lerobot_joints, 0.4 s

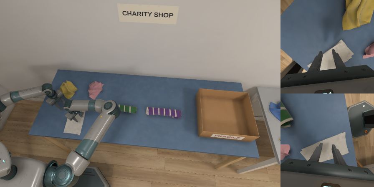R joints 94 27 -107 114 85 -70 25, 535 -65 917, 4 8 -100, -88 47 0, 41. L joints 85 28 -93 92 89 -82 -54, 632 103 917, -4 -8 -100, 88 -47 0, 42. Torso joints 732. Base. Camera -3 -655 2245, 53 7 -85, 10 -100 -2
{"right_j1.pos": 93.9, "right_j2.pos": 27.2, "right_j3.pos": -106.6, "right_j4.pos": 113.6, "right_j5.pos": 84.7, "right_j6.pos": -70.3, "right_j7.pos": 25.2, "right_grip.pos": 32, "left_j1.pos": 84.6, "left_j2.pos": 27.9, "left_j3.pos": -92.7, "left_j4.pos": 91.9, "left_j5.pos": 89.0, "left_j6.pos": -81.9, "left_j7.pos": -54.2, "left_grip.pos": 33, "t1.pos": 732.4, "forward.pos": 0.0, "left.pos": 0.0, "turn_left.pos": 0.0}

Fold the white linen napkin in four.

{"right_j1.pos": 92.7, "right_j2.pos": 26.7, "right_j3.pos": -106.6, "right_j4.pos": 108.0, "right_j5.pos": 87.1, "right_j6.pos": -67.7, "right_j7.pos": 3.9, "right_grip.pos": 32, "left_j1.pos": 83.1, "left_j2.pos": 28.5, "left_j3.pos": -92.2, "left_j4.pos": 97.2, "left_j5.pos": 87.0, "left_j6.pos": -79.7, "left_j7.pos": -33.7, "left_grip.pos": 33, "t1.pos": 735.5, "forward.pos": 0.0, "left.pos": 0.0, "turn_left.pos": 0.0}
